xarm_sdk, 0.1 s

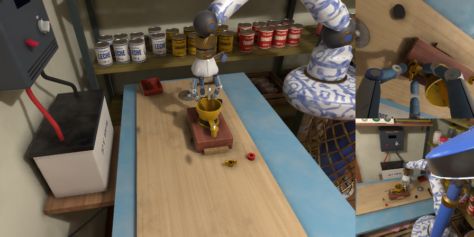R 591 88 126, 0 0 -100, 0 100 0, 36, tips 0 -26 147, 22 13 146, -24 14 146. Base. Camera 771 828 593, -9 -80 -60, -99 14 -5
arm.set_servo_cartesian([590.6, 87.7, 126.4, 179.8, -0.2, 179.9])
arm.set_gripper_position(217)
arm.move_thumb(0.0, -25.8, 146.6)
arm.move_index(22.0, 12.7, 146.5)
arm.move_middle(-23.5, 13.5, 146.4)
base.move(0.0, 0.0, 0.0)

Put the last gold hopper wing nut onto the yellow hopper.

arm.set_servo_cartesian([590.2, 90.0, 161.1, 179.8, -0.2, 176.9])
arm.move_thumb(0.0, -25.7, 146.5)
arm.move_index(22.0, 13.0, 146.5)
arm.move_middle(-23.9, 13.6, 146.8)
base.move(-0.1, 0.0, 0.0)
